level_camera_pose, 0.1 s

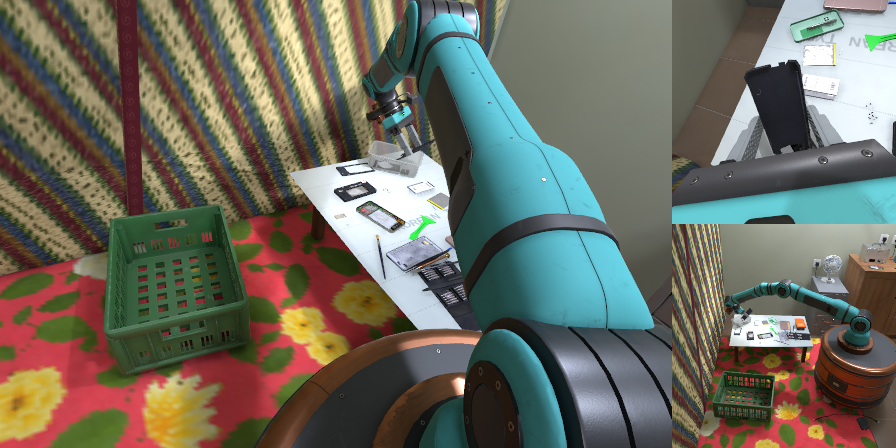R 297 565 1125, 58 73 -36, -53 0 -85, 62. Camera 903, 6 62 78, 100 -10 0
R574641531558573464447500415062

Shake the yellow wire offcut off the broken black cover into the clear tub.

R574641531558573464447500415053
